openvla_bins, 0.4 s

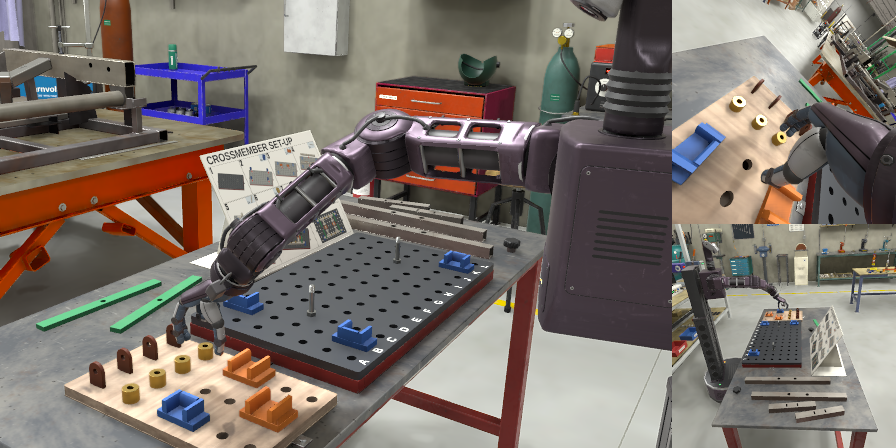R -206 179 1091, -3 95 31, -85 -19 50, 58, tips 13 4 104, 20 74 105, 5 75 105, -8 33 55, -18 33 50. Base. Camera 588, 3 -95 -31

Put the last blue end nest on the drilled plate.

121 153 78 128 128 128 183 128 128 128 128 128 128 128 128 128 128 128 128 128 128 128 128 128 128
